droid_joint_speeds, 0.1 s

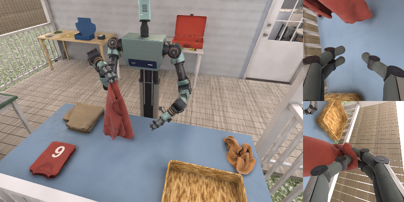R joints 35 -3 126 47 -101 -13, 541 -53 1301, 55 75 -37, 27 25 93, 0, tips 0 -10 144, 12 2 146, -12 4 147. L joints 4 21 105 59 -80 -25, 517 189 961, 36 -63 -69, -70 31 -64, 32, tips 0 25 145, 12 -24 147, -12 -24 147. Torso joints 797. Base. Camera 1285 346 1761, -78 -18 -59, -23 97 1

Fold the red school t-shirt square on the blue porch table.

[0.00, 0.00, 0.00, 0.00, 0.00, 0.00, 1.00, 0.000, 0.000, 0.000, 0.000, 0.000, 0.000, 0.000, 0.000, 0.000, 0.00, 0.00, 0.00, 0.00, 0.00, 0.00, 0.75, 0.000, 0.000, 0.000, 0.000, 0.000, 0.000, 0.000, 0.000, 0.000, 0.000, 0.000, 0.000, 0.00]
